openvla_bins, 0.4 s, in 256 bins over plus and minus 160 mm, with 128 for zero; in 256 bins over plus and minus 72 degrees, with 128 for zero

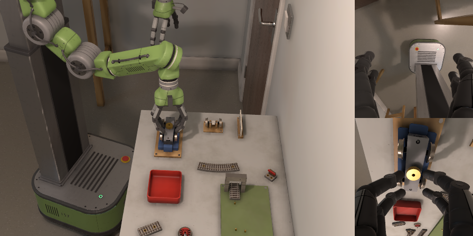R -25 28 1557, 1 86 51, 99 -6 8, 31, tips 18 -23 146, 18 23 147, -18 23 146, -18 -23 147. L -48 -326 1824, -1 74 67, -38 62 -69, 126, tips 18 74 147, 18 -74 147, -18 -74 147, -18 74 147. Base. Camera 1148, 1 -74 -67

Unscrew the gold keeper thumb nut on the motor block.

118 125 131 128 190 185 63 128 128 128 128 128 128 128 128 128 128 128 128 128 128 128 128 128 128 255 128 128 128 128 128 128 128 128 128 128 128 128 128 128 128
